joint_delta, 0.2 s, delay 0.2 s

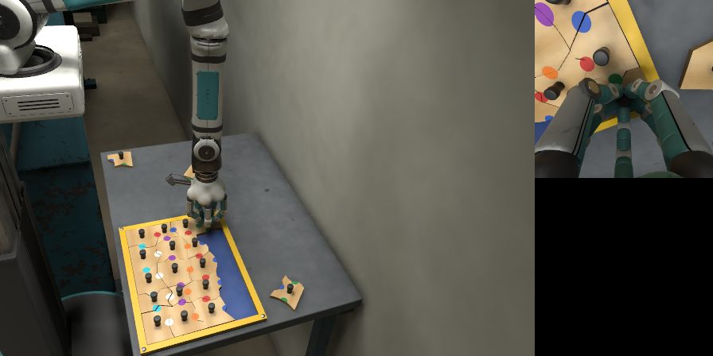R joints 12 67 113 1 -1 -23, 427 -79 876, 0 0 -100, 99 16 0, 14, tips 0 -15 146, 14 -4 146, 8 12 146, -9 12 146, -14 -5 146. Torso joints 966. Base. Camera 219 -977 1751, 31 73 -62, 94 -32 9

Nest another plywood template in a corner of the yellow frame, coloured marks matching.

R497467526501506502512t500494500i505498500m504505500r496506500l493498499
